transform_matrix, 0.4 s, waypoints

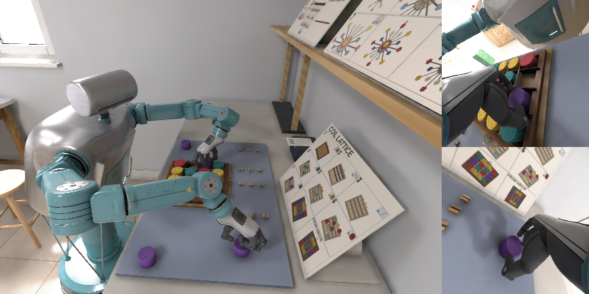R 714 -329 37, 0 0 -100, 95 -31 0, 33, tips 16 14 109, 16 80 109, 6 43 74. L 555 41 43, 0 0 -100, 69 73 0, 25, tips 16 -19 107, 17 -74 108, 6 -45 63. Base. Camera 690 -771 616, -8 86 -51, 100 10 1
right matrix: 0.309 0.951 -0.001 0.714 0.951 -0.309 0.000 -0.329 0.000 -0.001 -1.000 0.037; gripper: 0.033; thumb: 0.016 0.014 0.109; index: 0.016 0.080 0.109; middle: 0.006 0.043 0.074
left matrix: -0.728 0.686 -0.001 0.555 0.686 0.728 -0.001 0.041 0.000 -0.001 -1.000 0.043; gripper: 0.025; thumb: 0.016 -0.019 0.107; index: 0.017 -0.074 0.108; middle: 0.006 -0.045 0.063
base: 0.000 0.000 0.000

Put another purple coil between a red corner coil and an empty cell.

right matrix: 0.316 0.949 0.008 0.714 0.949 -0.316 0.000 -0.329 0.003 0.007 -1.000 0.038; gripper: 0.030; thumb: 0.016 0.017 0.107; index: 0.016 0.077 0.107
left matrix: -0.729 0.685 -0.003 0.555 0.685 0.729 0.002 0.041 0.004 -0.001 -1.000 0.042; gripper: 0.010; thumb: 0.016 -0.023 0.106; index: 0.017 -0.069 0.106; middle: 0.007 -0.045 0.063
base: 0.000 0.001 0.000
